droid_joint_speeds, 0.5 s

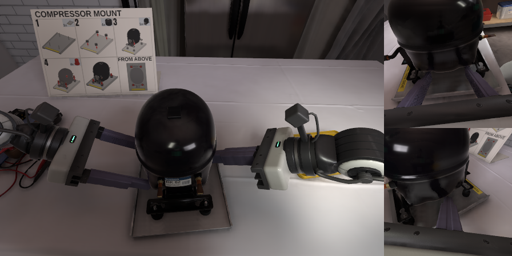R joints 95 60 -109 131 -110 19 21, 423 -27 821, 33 78 -53, 88 -45 -11, 0. L joints 36 73 -42 125 -64 48 -50, 391 121 822, 15 -83 -53, -98 -17 -1, 86. Torso joints 196. Base. Head 3 44. Camera 156 5 1168, 72 4 -69, 6 -100 0

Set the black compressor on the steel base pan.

[-0.05, 0.00, 0.01, -0.01, -0.06, -0.01, 0.02, 1.00, -0.03, -0.01, -0.01, -0.01, -0.01, -0.02, -0.03, 0.33, 0.000, 0.000, 0.000, 0.000, 0.00, 0.00]
